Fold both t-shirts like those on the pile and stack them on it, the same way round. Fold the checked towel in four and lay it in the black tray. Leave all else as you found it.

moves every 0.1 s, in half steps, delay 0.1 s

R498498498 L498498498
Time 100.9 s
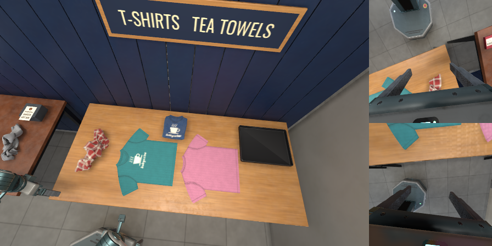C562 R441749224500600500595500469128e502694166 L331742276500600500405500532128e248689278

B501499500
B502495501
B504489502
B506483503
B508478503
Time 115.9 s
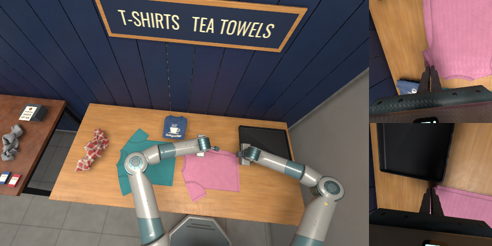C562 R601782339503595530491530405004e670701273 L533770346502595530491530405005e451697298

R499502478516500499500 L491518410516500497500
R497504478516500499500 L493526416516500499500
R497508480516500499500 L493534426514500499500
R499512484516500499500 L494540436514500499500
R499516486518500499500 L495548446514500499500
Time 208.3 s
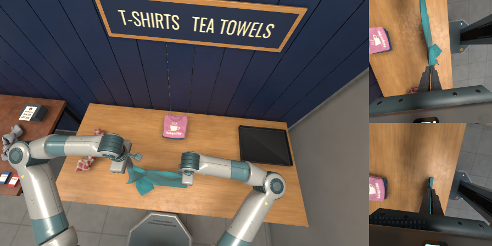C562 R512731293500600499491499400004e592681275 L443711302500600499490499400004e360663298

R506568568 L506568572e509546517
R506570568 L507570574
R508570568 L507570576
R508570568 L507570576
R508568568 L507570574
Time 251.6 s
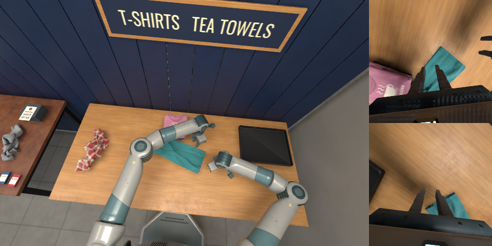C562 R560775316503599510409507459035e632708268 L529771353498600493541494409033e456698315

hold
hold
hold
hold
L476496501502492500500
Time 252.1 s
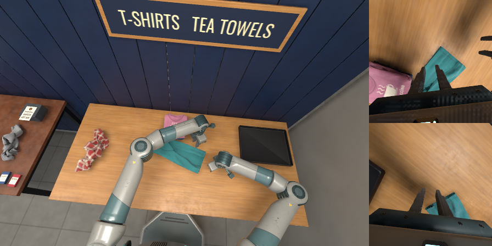C562 R559775316503599510409507459035e631708268 L529771354498600493541494409033e456698315

L452494505504482500500
L430492508504474500500
L424492509504472500503
L424492509504472500500
L428494508504472500500
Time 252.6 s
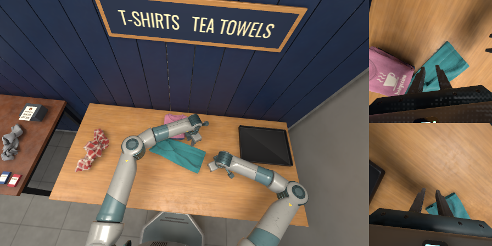C562 R559775316503599510409507459035e632708268 L517770355499600496554497416036e443697318

L428496508506472500500
L428498508506472500500
L428498508506472500500
L428498508504472500500
L428502506502472500500
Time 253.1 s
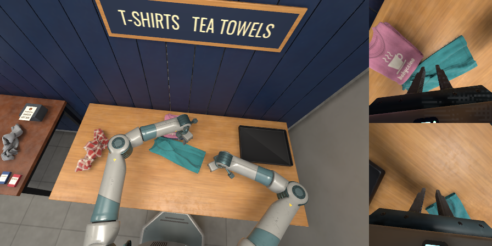C562 R559775316503599510409507459035e632708268 L505770357500600499568500427036e431696318

L430506506500472500500
L430516506500470500500
L432524508500470500500
L432534506500468500500
L432540506500468500503
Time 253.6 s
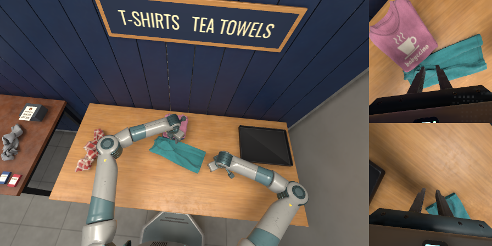C562 R559775316503599510409507459035e632708268 L490774359500600500583500444036e416698317

L432544506500468500500
L436544506500472500500
L454532503500480500500
L474518502
hold
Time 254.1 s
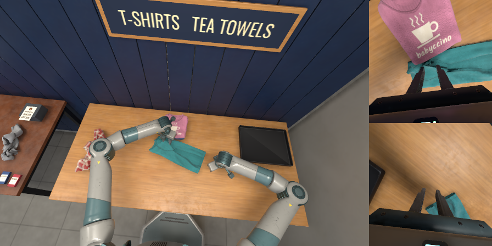C562 R559775316503599510409507459035e632708268 L479781361500600500592500460039e407702315

hold
L500498498
hold
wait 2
L496508498500500500505
L494518498
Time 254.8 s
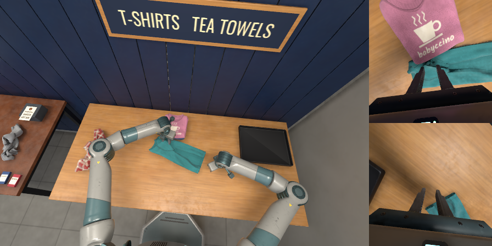C562 R559775316503599510409507459035e632708268 L479782361500600500592500460044e407702315

L494530498
L496534498
L498532498
L498526498
L498516498
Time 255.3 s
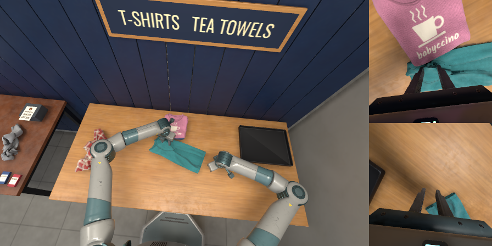C562 R559775316503599510409507459035e632708268 L478788361500600500592500460044e407706315

hold
hold
L500500498500500500492
hold
hold
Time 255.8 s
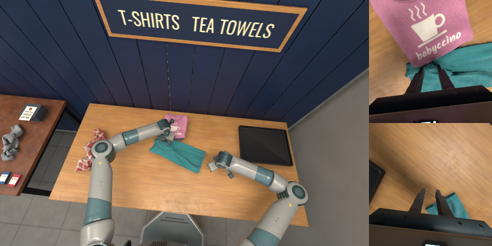C562 R559775316503599510409507459035e632708268 L478789361500600500592500460036e408707315

L498498498
L498498498500500500494
hold
hold
hold
L498498498500500500494
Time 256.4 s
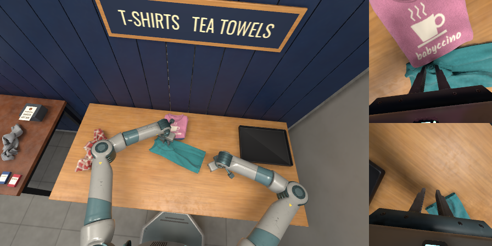C562 R559775316503599510409507459035e632708268 L478789361500600500592500460030e408707315

hold
hold
hold
L498498498502500500493
hold
hold
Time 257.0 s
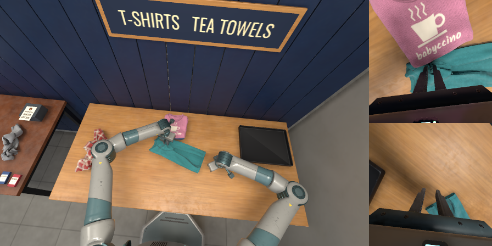C562 R559775316503599510409507459035e632708268 L478789361500600500592500460017e407707315

hold
hold
L500498498500500500494
hold
hold
hold
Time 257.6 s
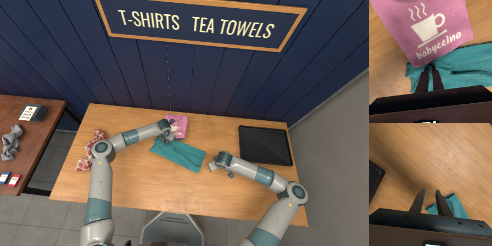C562 R559775316503599510409507459035e632708268 L478789361500600500592500460012e408707315

L500498498500500500494
L500498498500500500494
hold
L498498498
hold
L498498498500500500490
hold
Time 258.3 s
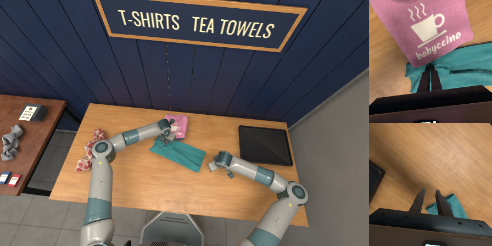C562 R559775316503599510409507459035e632708268 L478789361500600500592500460005e408707315

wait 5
L498496496
L498492496
L496486492
L495478490
L493470486
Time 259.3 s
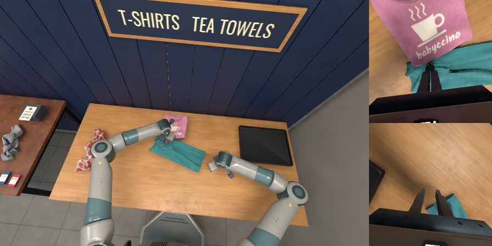C562 R559775316503599510409507459035e632708268 L478788360499600500592501460005e407706315

L493462484
L493464486
hold
L496488494
hold
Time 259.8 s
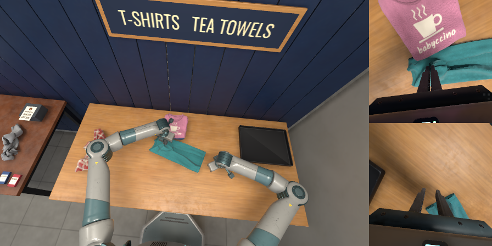C562 R559775316503599510409507459035e632708268 L477782358500600500592501460005e405703315

hold
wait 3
L495484488
L493472478
L490460471
L488460465
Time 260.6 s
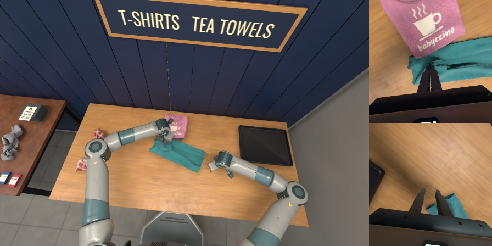C562 R559775316503599510409507459035e632708268 L476780356499600500592501460005e403702314

L486464463
L483472459
L483478457
L481482453
L481486449
